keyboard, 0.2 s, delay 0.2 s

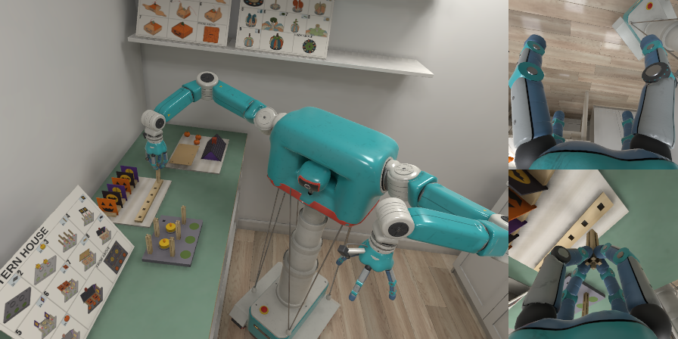R -334 798 1103, 0 100 0, 100 0 -7, 7, tips 0 -10 123, 10 0 123, 0 11 123, -11 0 122. L 352 669 504, 0 100 0, -76 0 64, 126, tips 0 73 123, 73 0 123, 0 -73 123, -73 0 123. Base. Camera 934, 6 58 82, 100 -10 0

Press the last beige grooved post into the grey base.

R> d14 r3 s45 x7
